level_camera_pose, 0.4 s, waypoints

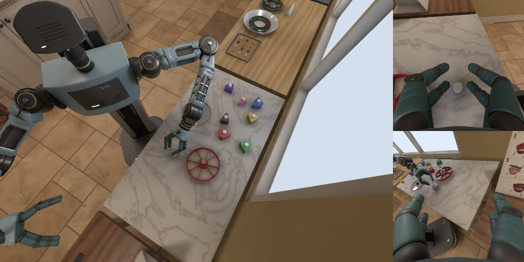R -453 647 -45, 83 53 19, 2 30 -95, 112, tips 19 -66 131, 19 66 131, -19 66 131, -19 -66 131. L -114 842 257, -48 63 -60, -78 0 62, 31, tips 19 23 131, 19 -23 131, -19 -23 131, -19 23 131. Base. Camera 946, 1 92 39, 100 -1 0
R387662239583553519502530405112t500500500i500500500m500500500r500500500 L472711314452563440422500562031t500500500i500500500m500500500r500500500 B500500500

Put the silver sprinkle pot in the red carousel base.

L472717314452563440422500562020t500494500i500505500m500505500r500495500
